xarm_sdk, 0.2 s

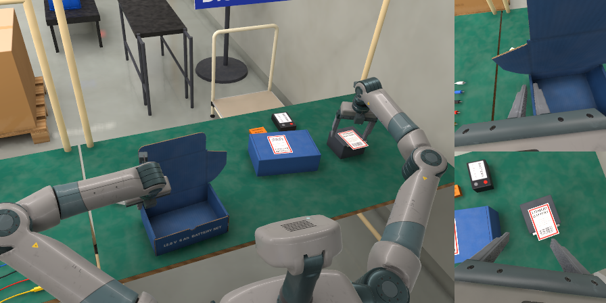R 760 -551 142, 25 -10 -96, -37 -93 0, 112. L 569 268 142, 49 9 -87, 18 -98 0, 18. Base. Camera -317 273 1077, 74 -22 -64, -26 -97 4
right.set_servo_cartesian([759.8, -551.5, 141.7, -179.9, -15.3, -21.5])
right.set_gripper_position(741)
left.set_servo_cartesian([569.2, 268.0, 142.2, 179.8, -30.0, 10.4])
left.set_gripper_position(117)
base.move(0.0, 0.0, 0.0)

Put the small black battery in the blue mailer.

right.set_servo_cartesian([759.9, -550.5, 142.0, -180.0, -15.3, -21.5])
left.set_servo_cartesian([569.2, 268.9, 141.9, 179.8, -30.0, 10.4])
base.move(10.1, -21.0, 2.3)
